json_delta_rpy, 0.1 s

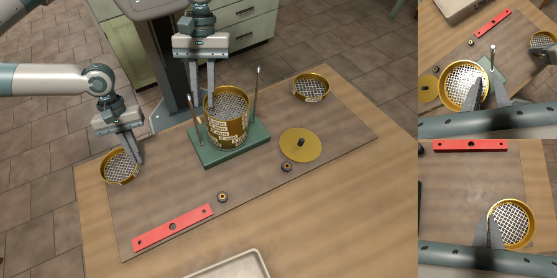R 552 -231 44, 39 -4 -92, -11 -99 0, 4. L 545 11 192, 36 -20 -91, -45 -89 1, 26. Base. Camera 944 -65 644, -53 9 -84, 33 94 -10

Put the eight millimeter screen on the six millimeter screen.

{"right": {"position": {"x": -0.1, "y": 4.9, "z": 8.9}, "rotation": {"roll": 0.1, "pitch": 0.1, "yaw": 1.0}, "grip": 0.00}, "left": {"position": {"x": -0.8, "y": 3.7, "z": 8.0}, "rotation": {"roll": 0.0, "pitch": 0.1, "yaw": 1.0}}}
